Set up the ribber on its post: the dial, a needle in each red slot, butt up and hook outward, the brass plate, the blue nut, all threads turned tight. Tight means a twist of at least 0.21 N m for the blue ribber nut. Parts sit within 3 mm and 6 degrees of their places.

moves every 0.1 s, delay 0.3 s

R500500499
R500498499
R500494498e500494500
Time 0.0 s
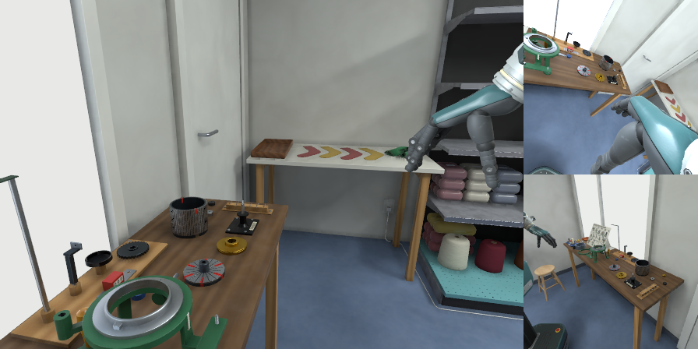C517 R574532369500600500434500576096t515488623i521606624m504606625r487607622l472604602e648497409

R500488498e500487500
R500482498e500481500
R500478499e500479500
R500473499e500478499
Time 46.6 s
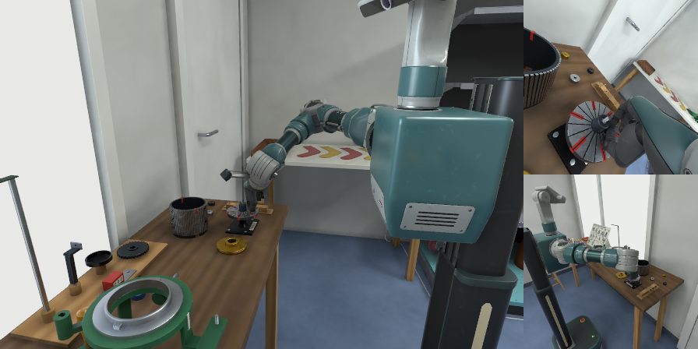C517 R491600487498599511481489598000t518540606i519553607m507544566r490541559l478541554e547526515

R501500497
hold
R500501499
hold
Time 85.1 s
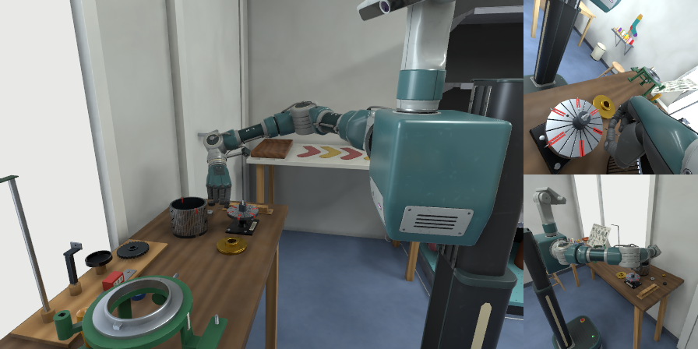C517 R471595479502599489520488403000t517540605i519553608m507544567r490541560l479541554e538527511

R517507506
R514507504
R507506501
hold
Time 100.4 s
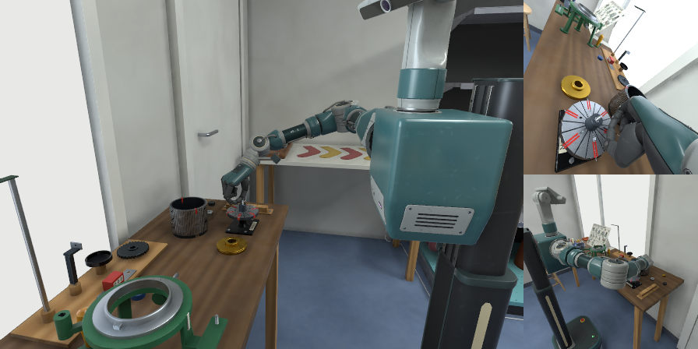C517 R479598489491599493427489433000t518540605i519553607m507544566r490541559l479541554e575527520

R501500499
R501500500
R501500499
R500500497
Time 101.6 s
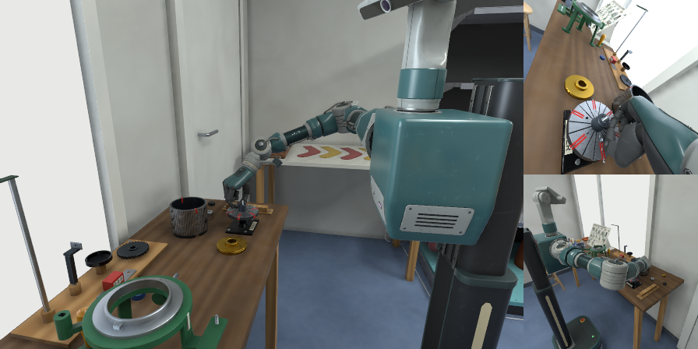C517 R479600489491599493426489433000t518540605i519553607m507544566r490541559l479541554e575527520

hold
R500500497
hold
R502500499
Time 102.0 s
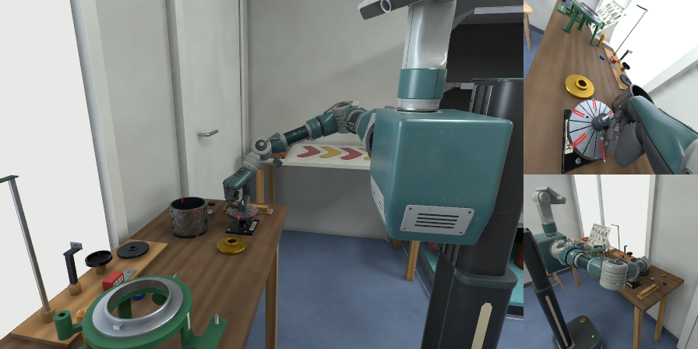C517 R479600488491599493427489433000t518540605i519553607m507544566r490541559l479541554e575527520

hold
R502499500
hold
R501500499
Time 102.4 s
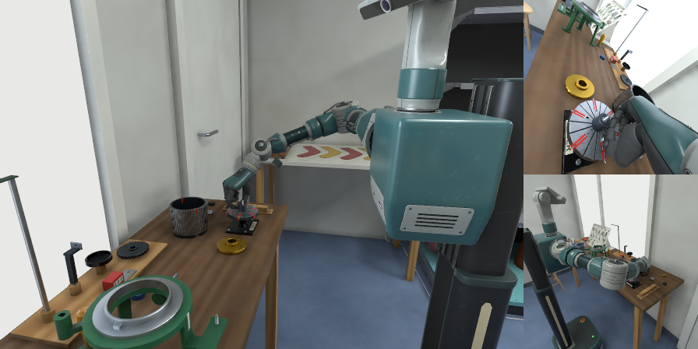C517 R479600488491599493426489433000t518540605i519553607m507544566r490541559l479541554e575527520

hold
hold
hold
hold
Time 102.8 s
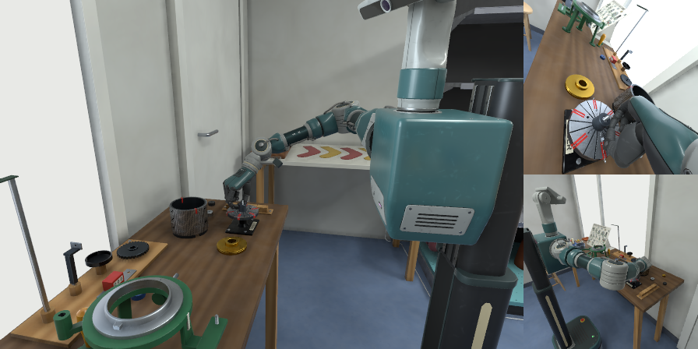C517 R479600488491599493426489433000t518540605i519553607m507544566r490541559l479541554e575527520

hold
Rt500501500i500499500
Rt500499500i500499500
Ri500501500
Rt500498500i500502500
Rt500498500i500503500
Rt500497501i499503500
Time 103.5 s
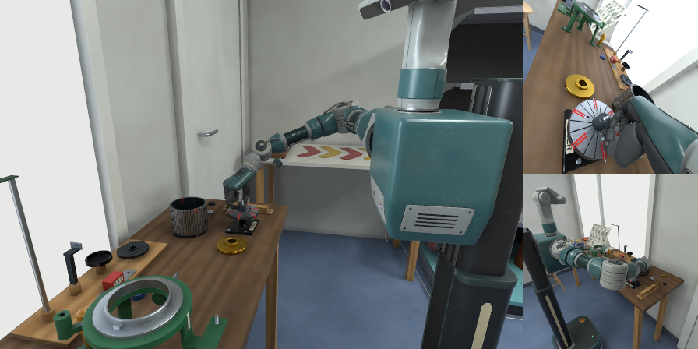C517 R479600488491599493426489433000t518539606i519553608m507544566r490541559l479541554e575527520

Rt500493501i499506500m500499503r500500502l500500502
Rt500491502m500499505
Rt500491502m500499505l500500503
Rt500493502i500502500m499500505r500500502
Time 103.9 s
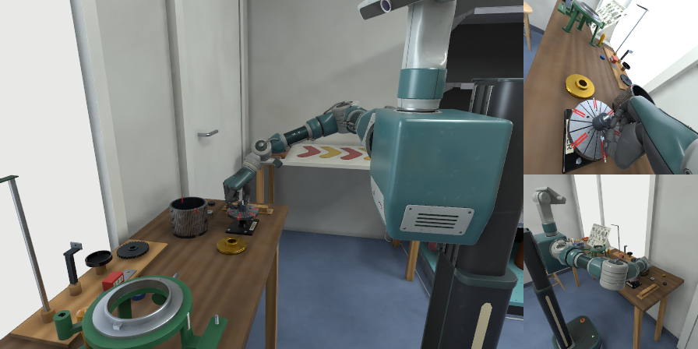C517 R479600489491599493426489433000t518538605i519557608m507544566r490541559l479541554e575527520

Rt500494501m499500502
Rt500496501m500500502r500500502l500500501
R502498499r500500502l500499501
R502493499
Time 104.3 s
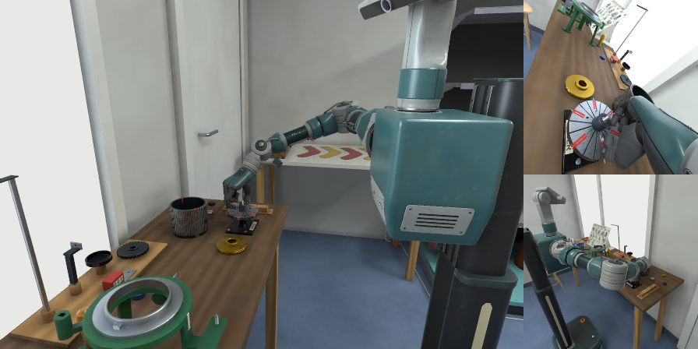C517 R479600488491599493426489433007t518530606i518561608m506543572r490541562l478541557e575527520

R501485499501500499500t500500501r500500502l500499501
R500474498503500497500t500504500
R500468497504500496500t500505500
R500466497505500495500r500499501l501500501
R500472498504500495500
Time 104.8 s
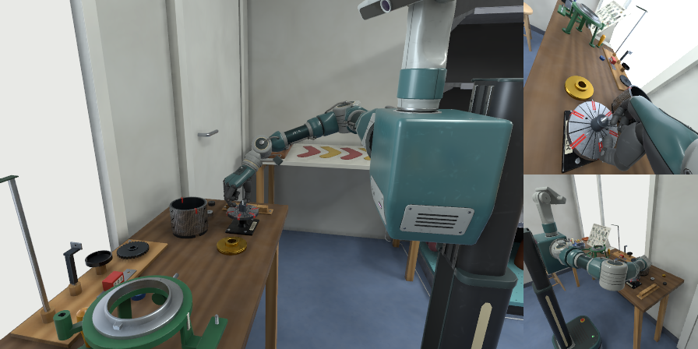C517 R480597489492599493426489433010t517527607i518562608m507543574r490541564l478540558e576527520

R500482499503500497500r500499501
R500492499l500499501
R501496499
hold
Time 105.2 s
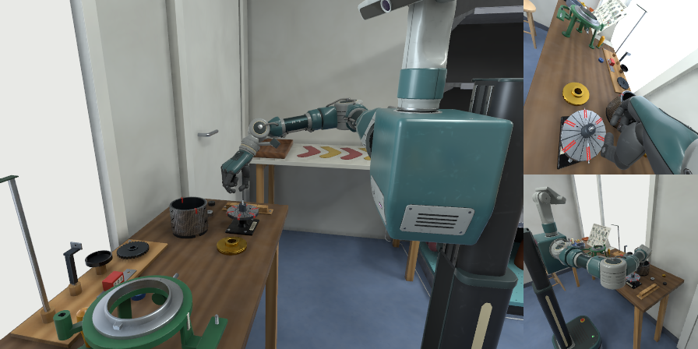C517 R480585488498600499426498433005t518532607i518562608m507543574r490540566l479540559e576525520

hold
hold
Rt500499501i499501502m500500501
Rt501493508i499510511m499501510
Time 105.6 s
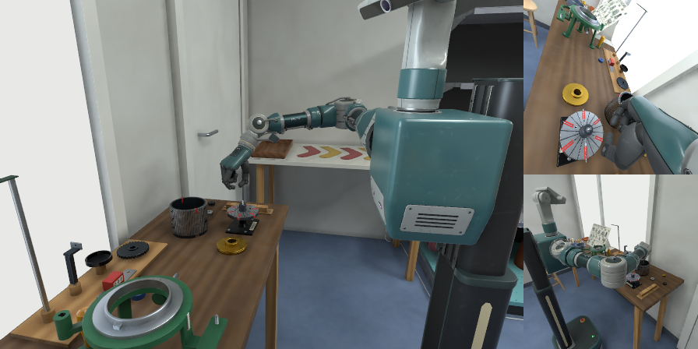C517 R480583488500600500426500433005t517532607i518562608m507543574r490540566l478539560e575525520

Rt501479516i500525517m498514534
Rt501465516i503536514m498542548
Rt499467509i505529505m500555539
Rt498477501i506515500m502547518
Rt497489498i504506498m502526502
Rm501512499
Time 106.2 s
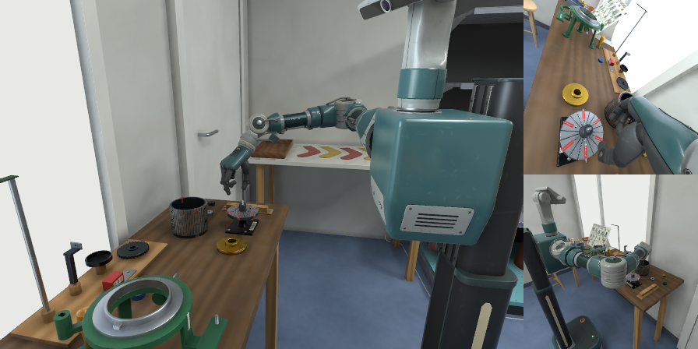C517 R480583488499600500426500433045t519512623i518588626m505556608r490540566l478539560e575525520

Rm500505499
hold
R501500497500498500500m500499500
R501500494500495500500m500499500
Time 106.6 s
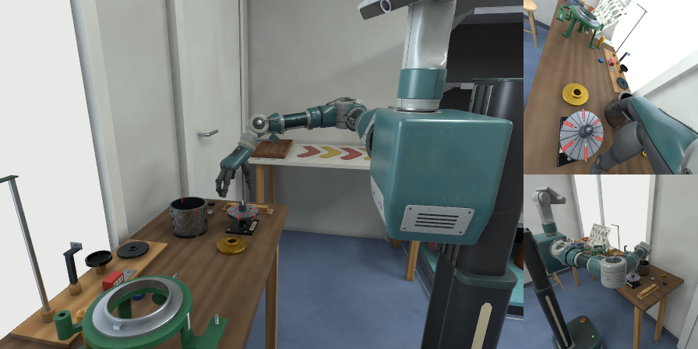C517 R480583488500600500426500433096t516489623i523604625m506604626r490540566l478539560e575525520

R500499486500487500500
R500499474500476500500
R500500463501465499500
R500500456500458500500e455487492
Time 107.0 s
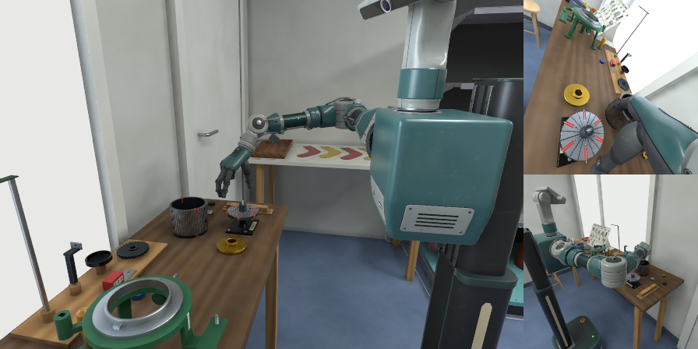C517 R480583488500600500428500430096t515488623i524605624m506605625r490540566l478539560e575524520

R500500453500455500500
R500499452500454500500
R501500454500456499500
R500502459500460500500
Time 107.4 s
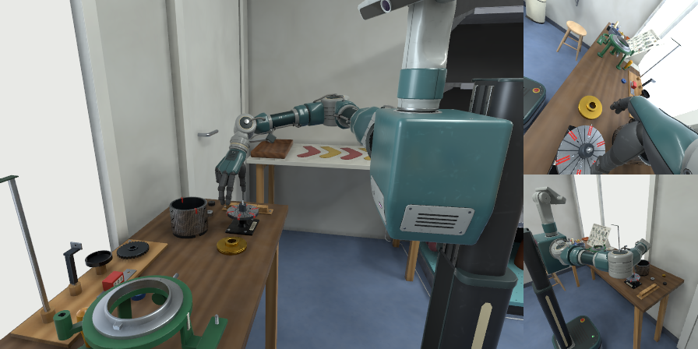C517 R479583474500600500466500406096t515488623i524605624m506605625r490540566l478539560e561521518

R500504469499470500500
R501506481499482500500
R502506491500492500500
hold
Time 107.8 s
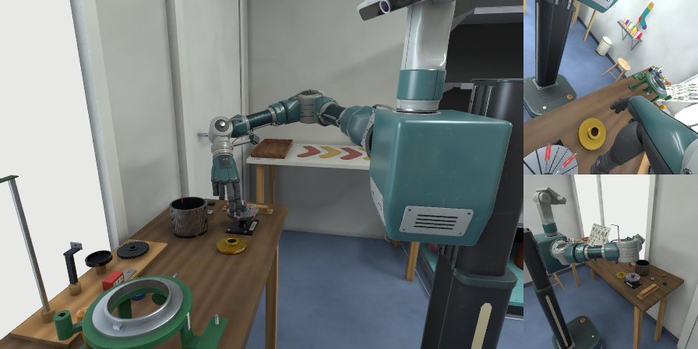C517 R478583456500600501528501404096t515488623i524605624m506605625r490540566l478539560e539518510

hold
R500500499500500500500
hold
hold
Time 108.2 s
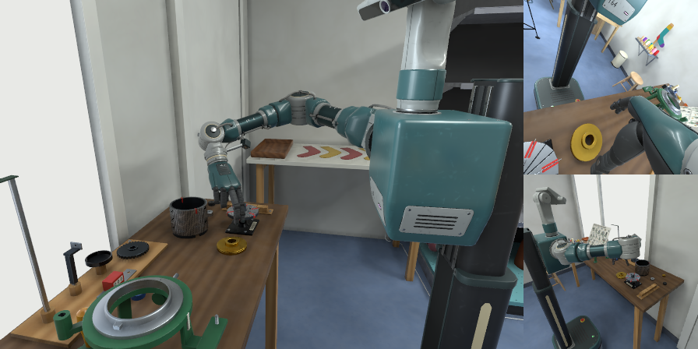C517 R478585451500600500544500410096t515488623i524605624m506605625r490540566l478539560e533519507

hold
hold
R501502500
R501506500
R501516501
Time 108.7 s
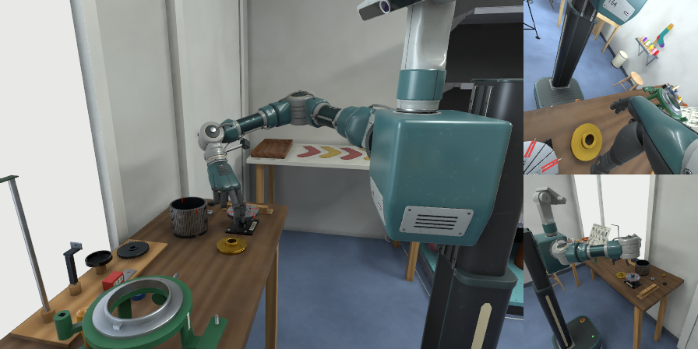C517 R478586451500600500544500410096t515488623i524605624m506605625r490540566l478539560e533519507

R501525500
R501532500e495511498
R501534499e494510497
R501534499
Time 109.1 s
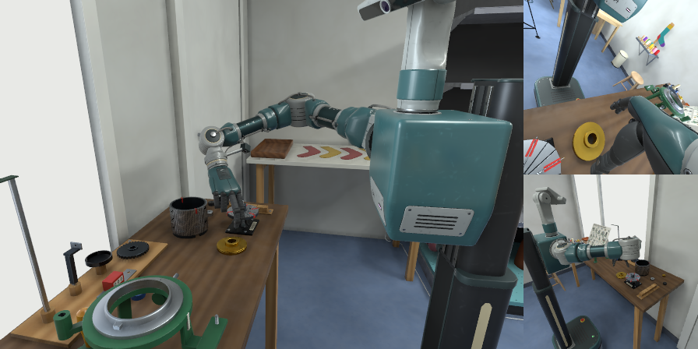C517 R478590451500600500544500410096t515488623i524605624m506605625r490540566l478539560e533520507

R501532499
R501524499
R501515499500500501500
R500508499
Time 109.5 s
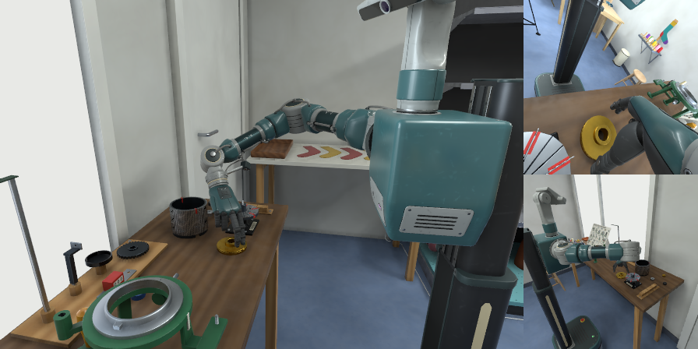C517 R478604452501600500544500410096t515488623i524605624m506605625r490540566l478539560e530525506

R501505499
R501502499
hold
hold
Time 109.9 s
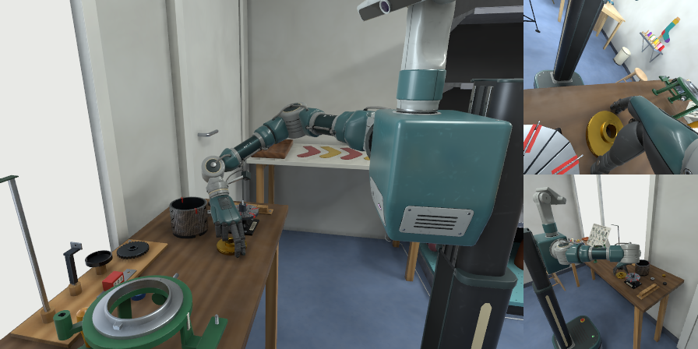C517 R478611452500600500544500410096t515488623i524605624m506605625r490540566l478539560e529528505

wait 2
Rt500504501i500491501m500495500
hold
Rt500507501i500492501m500495500
Rt500507500i500494500m500495500
Ri500494500m500494500
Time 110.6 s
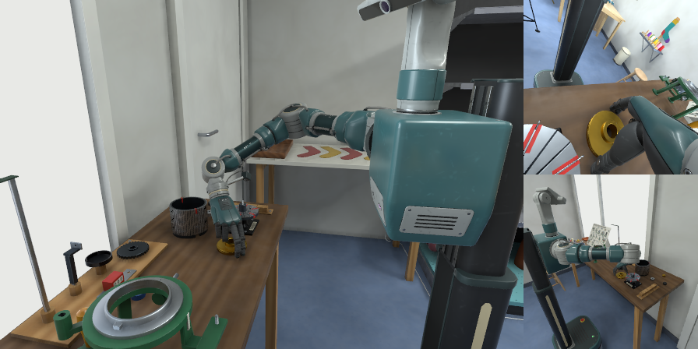C517 R478611451500600500544500410096t515490624i524600625m506603625r490540566l478539560e529529505

Ri501500500
Rt499499500i500501500m500494500
Rm500494500
Rm500494500
Rt500510502i500495501m500497501
Rt501524501i499489501m500491500r500500498l501500498
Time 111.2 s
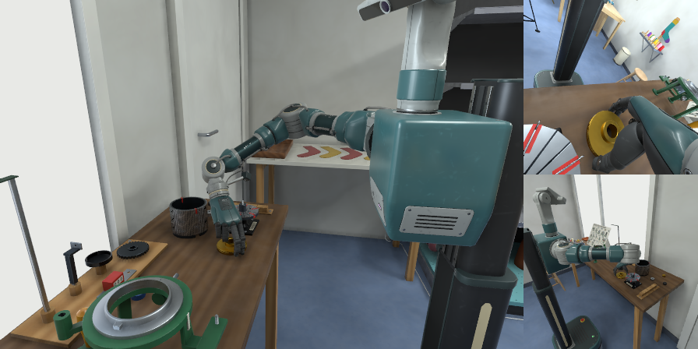C517 R479611451500600500544500410085t515495624i524596625m506596625r490540566l478539560e529529505

Rt501536499i499483501m500484499r500500497
Rt501537498i499482501m500481499l501500497
Ri499481501r500500497l501500497
Rr500500497
Rr500500497l500500497
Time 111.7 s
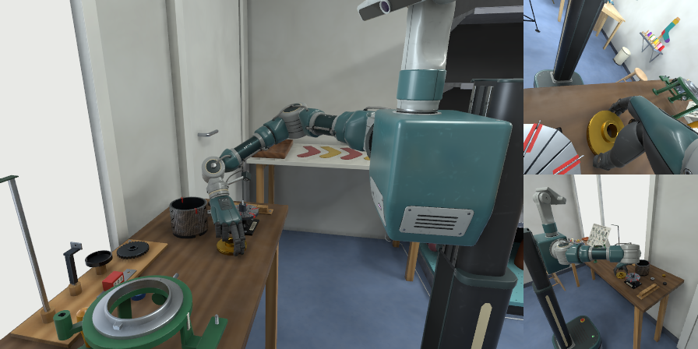C517 R478611452500600500544500410080t515499625i524594625m506595625r490540564l479539558e529529505

Ri498482500r500500497
hold
R501499499r500501497l500501498
R501497499
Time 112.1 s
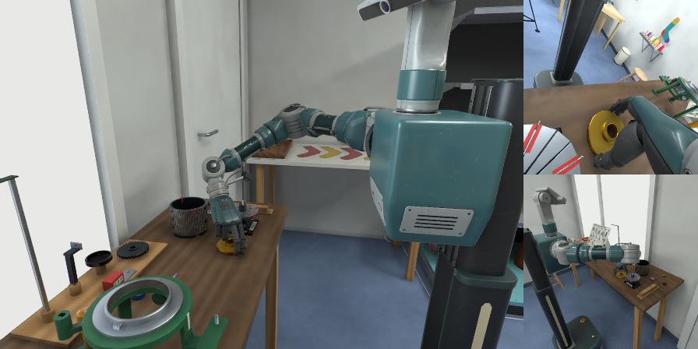C517 R478611452500600500544500410080t515499625i524594626m506595625r491540561l479539555e529529505

R500496499
R500492499t502535497r499501499l500501499
R501487498
R501478499
R501466500500499500500t502535498r500501499l500501499
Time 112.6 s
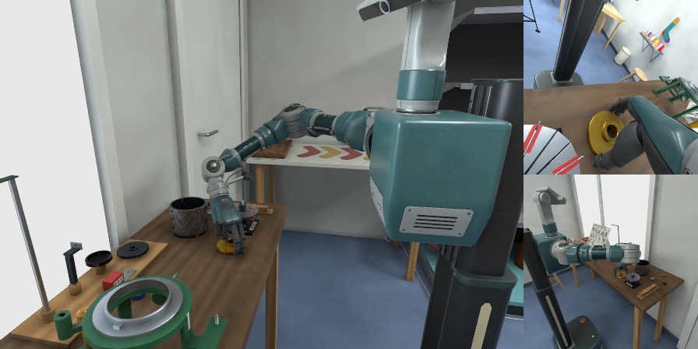C517 R479611452500600500544500410080t515499625i524594626m506595625r491540557l479540552e529528505

R503457506500493500500
R507456516501482500500
R511458528500471500500m500482498r500502499
R514459539500460500500e502483499
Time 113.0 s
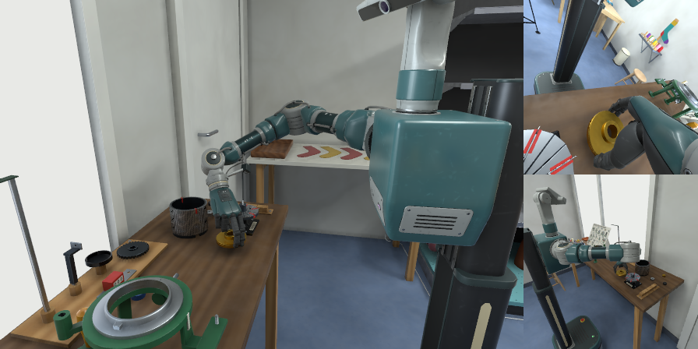C517 R478603452500600500545500411080t515499624i524594626m506595626r490541557l478541552e531525506

R516467544500456499500
R516479542501457499500
R513491533501466499500
R508496519501478499500
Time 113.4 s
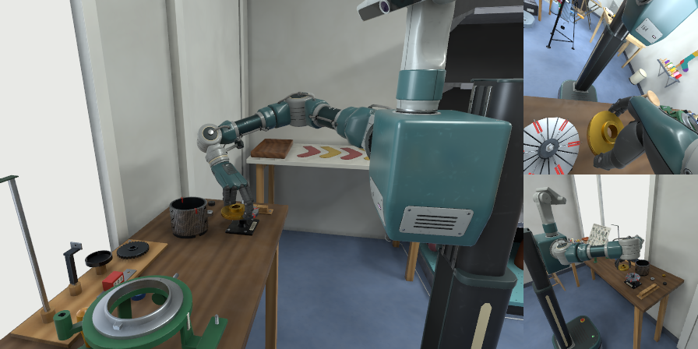C517 R482585463499600500575500434080t515499624i524593626m506595626r490543556l478542551e533518507

R504498508501489499500
R502499502
hold
hold
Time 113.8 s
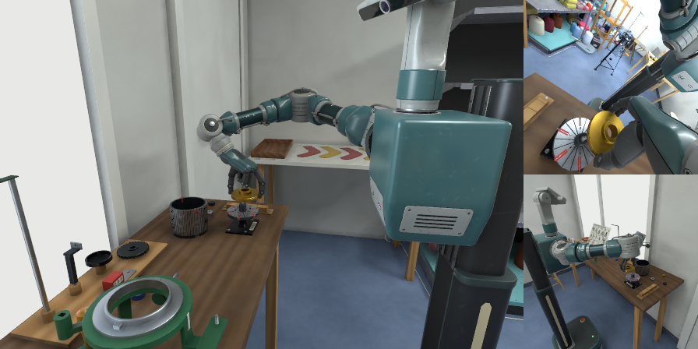C517 R488580477500600500597500476080t515499625i524593626m506595626r490543555l478542551e535516508

hold
hold
hold
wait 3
R499499503
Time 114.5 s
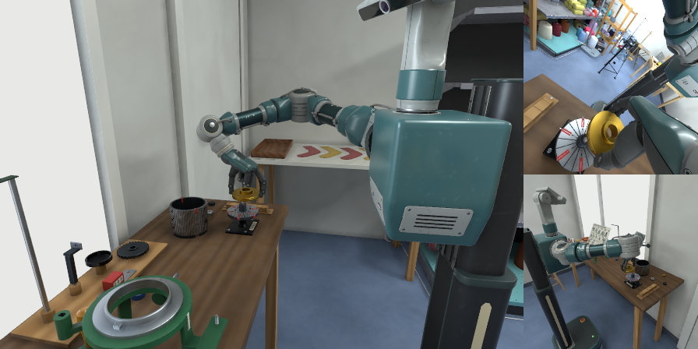C517 R488580477501600500598499479080t515499625i524593626m506595626r490543555l478542551e535516508

R497499508
R494501514
R492503516
R494508512499500500500
R498512504
R501515500
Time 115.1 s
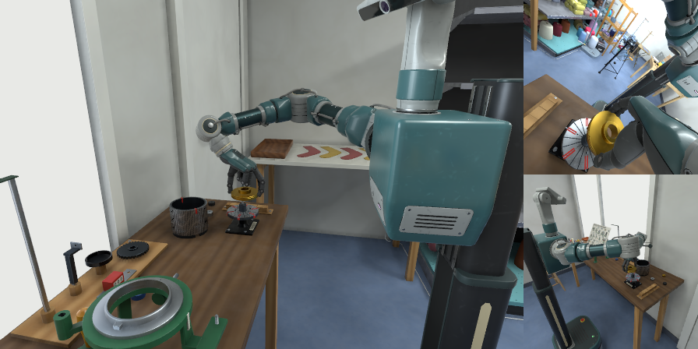C517 R486581481501600500598499479080t515499625i524593626m506595626r490543555l478542551e534517508

R501515499
R501513499e496503498
R501510498
R501504498
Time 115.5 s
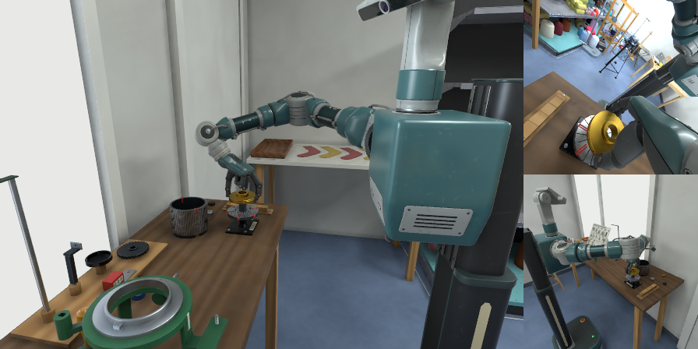C517 R485586484501600499598499479080t515499625i524593626m506595625r490543555l478542551e533519507

hold
hold
hold
hold
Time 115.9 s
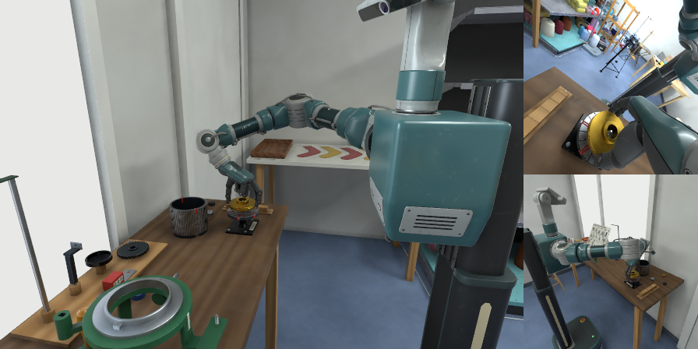C517 R485591484501600499598499480079t515499625i524593626m506595625r490543555l478542551e532520507

R501502499e497499499
R501507499e495500498
R501510499
R501509499
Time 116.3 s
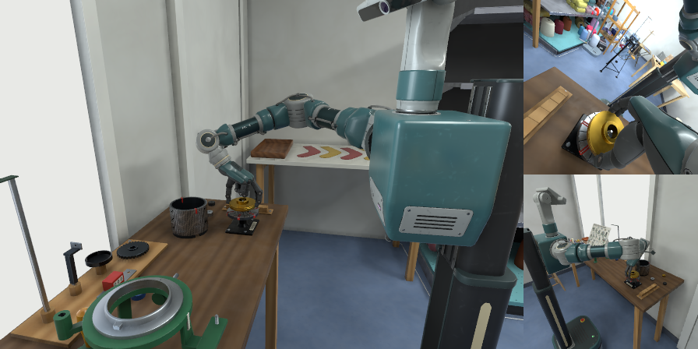C517 R485591484501600499598499479079t515499625i524593626m506595625r490543555l478542551e532520507

R501504499
hold
hold
R500501499t502527500i498487501m501486499
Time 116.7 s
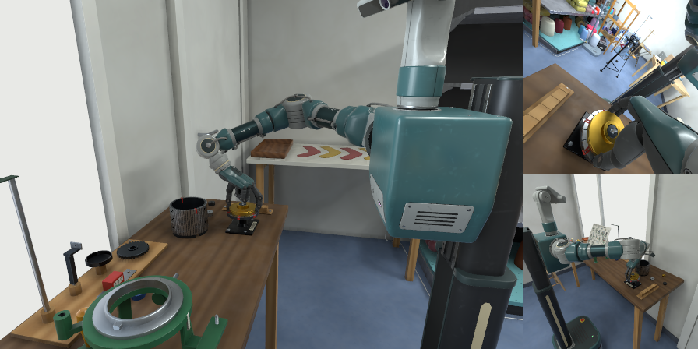C517 R485596484501600499598499479079t515499624i524593626m506595625r490543555l478542551e531521507

Rt501509501i499495501m500495500
Rt500499500i500501500m500501500
Rt500499500i500501500m500501500
Rt500499500i500502500m500502500
Rt500499500i500502500m500502500
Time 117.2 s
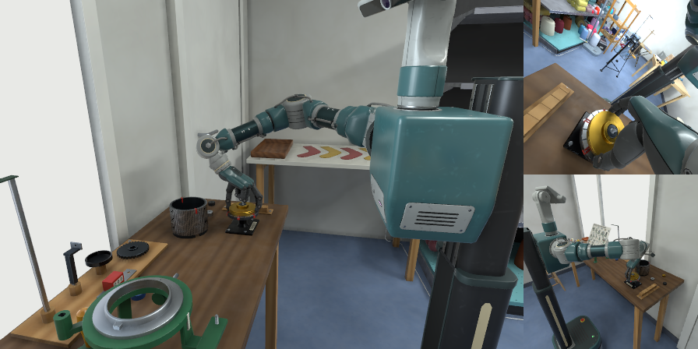C517 R485596484501600499598499479081t515498624i524594626m506595625r490543555l478542551e531521507

Rt500497500i500506500m500506500r500499501l500499501
Rt500492499i500507500m500509500r500499502
Rt500494499r500498506l501498505
Rt500496499i500502499m500503500r500499504l501499504
Rr500498507
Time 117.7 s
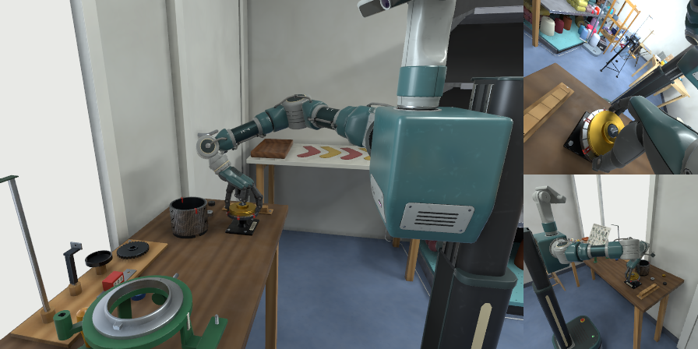C517 R485596484501600499598499479091t515494624i524600626m506600625r490543556l478541551e531521506

Rt500500501m500499500l501499503
Rr500499504
Ri500504499l500499503
Rr500500501
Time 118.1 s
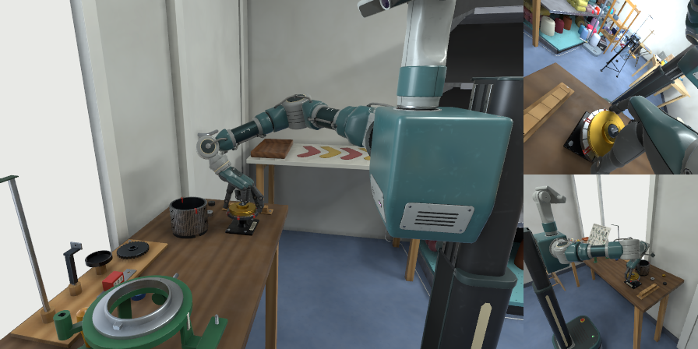C517 R485596484501600499598499479096t515489623i524600626m506605625r490540563l479540555e531521506

R501498499t500505501i500501499m500497500l500500502
R501494498t500510501i500493500m500491500
R501486498t500513501i500488500m500488500
R500473498501499500500i500488500m500488500
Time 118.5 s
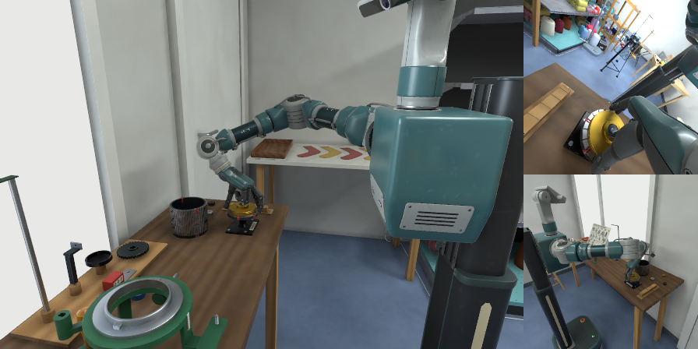C517 R485596484501600499598499479096t515490623i524603625m506605625r490540566l479538559e531521506

R499464495501497500500t500498500i500489500m500488500
R493468484500490500500t500489498i500488500m500488500
R485479472500481500500i500488500m500488500e477483481
R475490458500471500500t500501500i499500500m501500500e462481467
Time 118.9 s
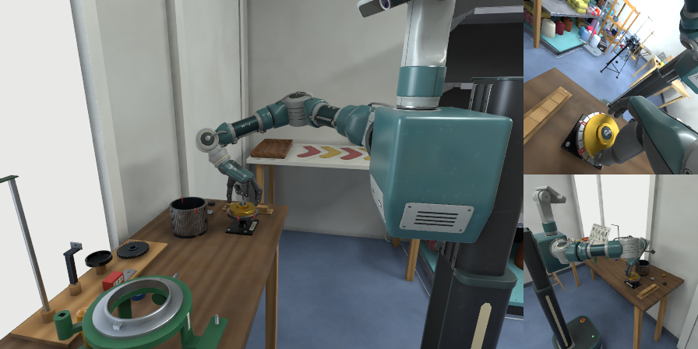C517 R484588484501600500598499480072t515503626i524590625m506591625r490540566l479539560e532519507

R470496448500464500500t500516501i499497499m500496499r500501498l500501498e455484457
R468500443500460500500t500504500i500496500m500496500r499500500l500501500e455485449
R468500443501460500500t500505499i501495500m500495500r500500501e459488446
R468499443501460501500t500505499m500497501l500500501e465494447
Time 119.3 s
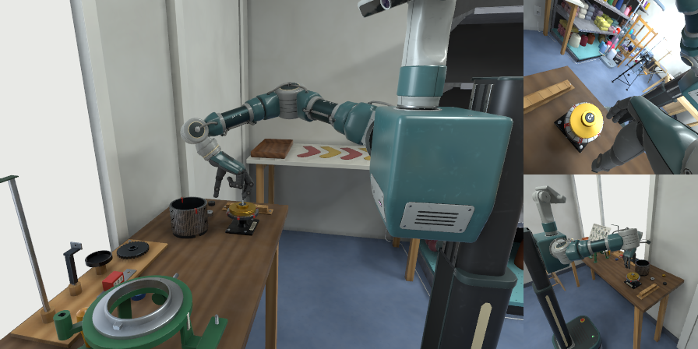C517 R476581471501600500599499512071t515495625i523581626m506582625r490540566l479539560e523512499

R468500444500460501500t500509499i500499500e470502450
R468501444499460501500t500511500e475504451
R468500443499460500500t500507500m500499500e479504451
R468499443500460501500t500513499i499493499m500493498r500500498l501500499
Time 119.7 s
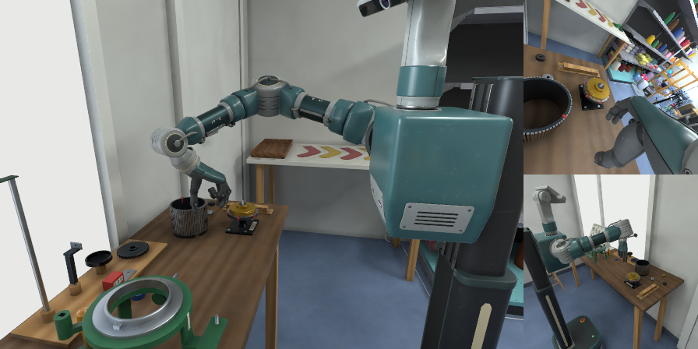C517 R462581448501600501576499565055t515506625i524576625m506576625r490540566l478539560e506507478

R467500443500459501500t500502500i500499500m500499500r499500500l501500500
R467500444500459501500t500502500
R468500445499460501500t500500501i501504501m500504501r500500501e492508461
R470503448499463501500t500501500i500502500m500502500e493519470
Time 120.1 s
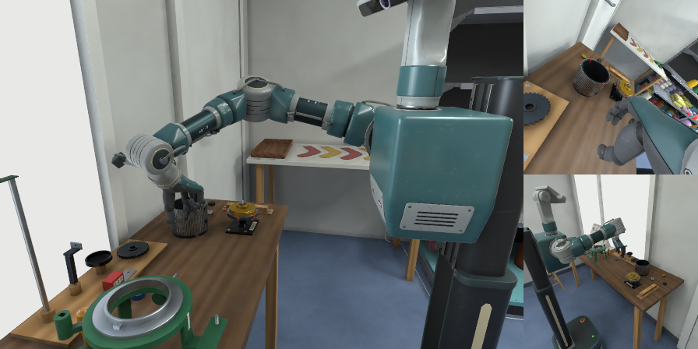C517 R448581425500600501528499596039t515518624i523572625m506572625r490540565l479539559e496508457

R473507455499468501500e494527478
R482511470499478501500e495528487
R490512485499488501500e497525496
R496508495500495501500
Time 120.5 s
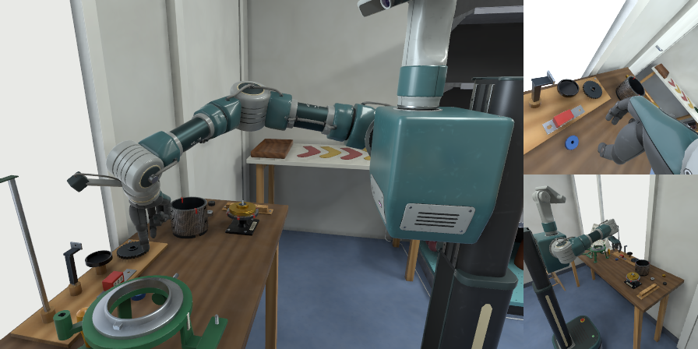C517 R434582403501600501473499596042t515518625i524575625m506575625r490540566l479539560e493512441

hold
R501500500
hold
hold
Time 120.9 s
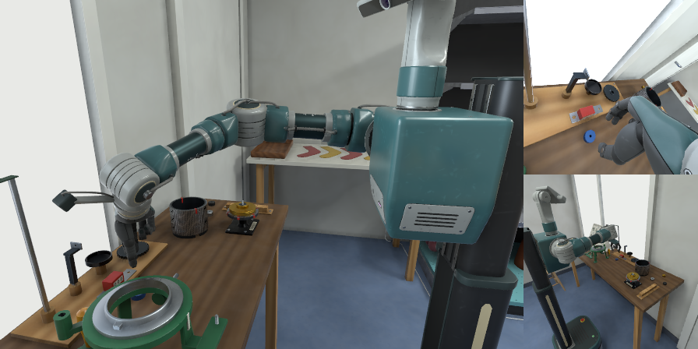C517 R430586396500600501457499590042t515518624i523575625m506576625r490540566l479539560e491521437

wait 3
R501502502501501501500
R500506504e499510501
R500516504502500501500e499523502
R499526503502500501500
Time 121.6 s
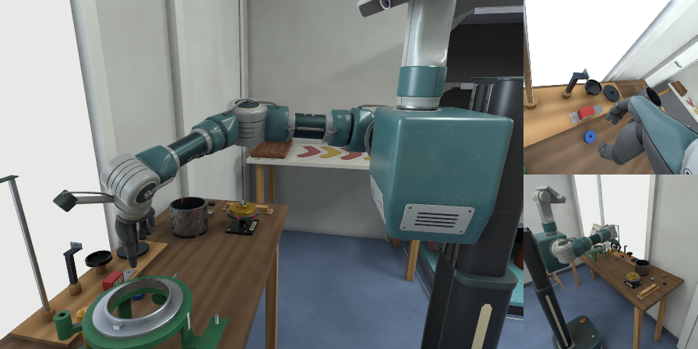C517 R430586397500600501457499591042t515518624i523575625m506576625r490540566l479539560e492521437

R500533501
R500533500e503543499
R502534499e505547500
R502534501e505535497
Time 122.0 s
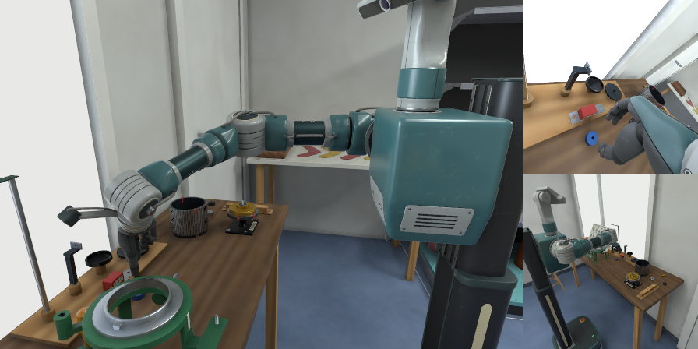C517 R429594398499600503458496591042t515518624i523575625m506576625r490540566l479539560e491528438

R501524499500500501500
R501516499
R501508499
R501504500
